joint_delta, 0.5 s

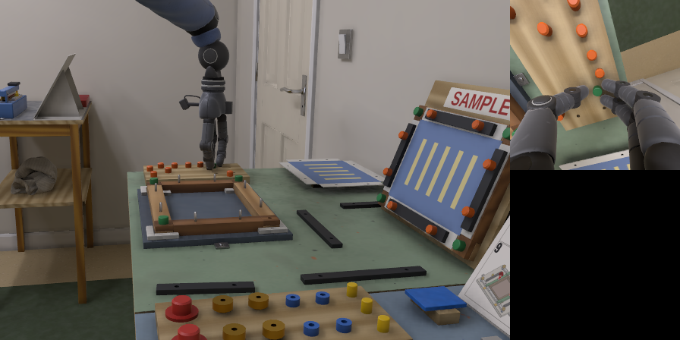R joints 104 -11 -112 68 -72 22 91, 793 284 42, 0 0 -100, 19 98 0, 20, tips 0 -22 176, 15 21 178, -15 21 178. Torso joints 625. Base. Camera 868 -1082 339, 3 97 -23, 100 -2 3

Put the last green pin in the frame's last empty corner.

R499500500500501499500488t500506500i500493500m500494500 B500500500
